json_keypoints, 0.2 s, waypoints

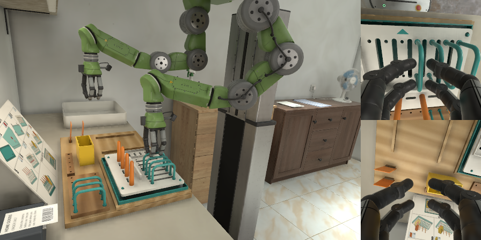R 520 -281 1052, 0 0 -100, -26 97 0, 21, tips 19 -18 147, 18 19 146, -18 18 147, -18 -19 146. L 353 63 906, 0 14 -99, -1 99 14, 14, tips 18 15 147, 18 -14 146, -18 -15 146, -18 15 147. Base. Camera 653 816 1274, -45 -85 -28, -89 45 7
{"right": {"points": [519.3, -280.9, 1171.6, 524.9, -300.8, 1051.7, 514.3, -261.1, 1051.6], "thumb": [18.7, -18.3, 146.7], "index": [18.4, 18.8, 146.4], "middle": [-18.4, 18.0, 146.7], "ring": [-18.4, -18.5, 146.5]}, "left": {"points": [352.9, 46.6, 1025.3, 352.5, 79.8, 908.7, 352.9, 46.5, 904.1], "thumb": [18.2, 15.1, 146.7], "index": [18.4, -14.5, 146.2], "middle": [-18.4, -14.5, 146.4], "ring": [-18.4, 14.6, 146.6]}, "base": [0.0, 0.0, 0.000]}

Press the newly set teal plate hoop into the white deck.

{"right": {"points": [518.6, -280.5, 1171.7, 525.0, -300.5, 1051.8, 514.2, -260.9, 1051.7], "index": [18.4, 18.2, 146.1], "middle": [-18.4, 17.5, 145.9], "ring": [-18.4, -18.6, 146.4]}, "left": {"points": [352.6, 46.3, 1034.8, 352.2, 77.5, 918.0, 352.2, 47.4, 913.9], "thumb": [18.2, 12.1, 146.7], "index": [18.4, -12.5, 146.2], "middle": [-18.4, -12.5, 146.4], "ring": [-18.4, 11.6, 146.6]}, "base": [0.0, -0.1, 0.001]}
